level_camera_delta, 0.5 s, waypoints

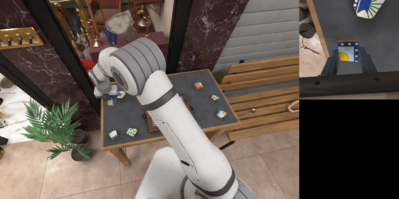R -223 670 426, -1 100 0, 99 1 11, 38. Base. Head 26 57. Camera 739, 0 83 55, 100 0 0

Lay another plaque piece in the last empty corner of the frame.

R604498506500415499496 B500500500 E499500
